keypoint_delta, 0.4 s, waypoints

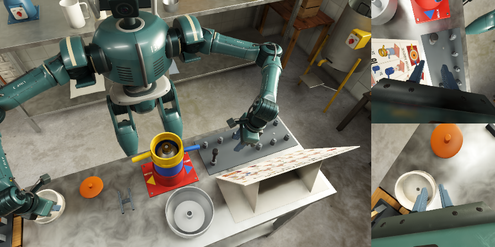R -469 861 279, 8 97 24, 96 0 -28, 29. L 200 768 490, -25 97 3, 8 -1 100, 42. Base. Camera 926, 0 80 60, 100 -1 0

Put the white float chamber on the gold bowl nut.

R501534499526500494471501510 L500500500 B500500500
